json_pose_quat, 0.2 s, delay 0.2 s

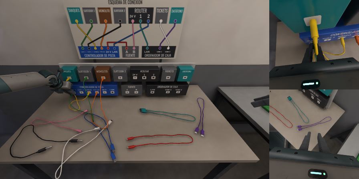R 507 -550 247, 47 33 -82, 57 -82 0, 30. L 805 470 69, 54 0 -84, 0 -100 0, 14. Base. Head 0 36. Camera 135 -1 588, 81 0 -59, 0 -100 0
{"right": {"position": [0.507, -0.550, 0.247], "rotation": [0.090, -0.910, -0.287, -0.286], "gripper": 0.030}, "left": {"position": [0.805, 0.470, 0.069], "rotation": [0.000, 0.959, 0.002, 0.283], "gripper": 0.014}, "base": [0.000, 0.000, 0.000], "head": [-0.002, 0.628]}

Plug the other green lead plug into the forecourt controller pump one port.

{"right": {"position": [0.509, -0.550, 0.246], "rotation": [0.090, -0.910, -0.287, -0.285]}, "left": {"position": [0.823, 0.470, 0.069], "rotation": [0.000, 0.953, 0.002, 0.304], "gripper": 0.000}}
